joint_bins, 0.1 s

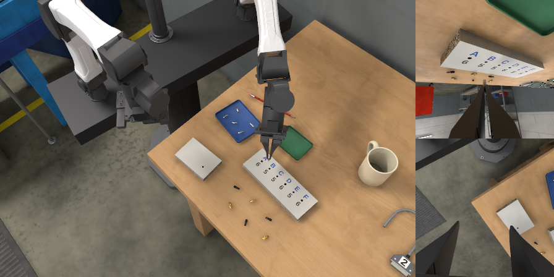R joints 11 9 84 88 90 40, 323 -220 205, -1 0 -100, 48 88 0, 75. L joints 28 42 77 13 80 -11, 572 4 71, 56 -49 -66, 67 74 3, 4. Camera 905 -352 1024, -44 22 -87, 55 83 -6

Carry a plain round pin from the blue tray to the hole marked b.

128 128 128 128 128 128 255 128 128 128 127 128 129 0
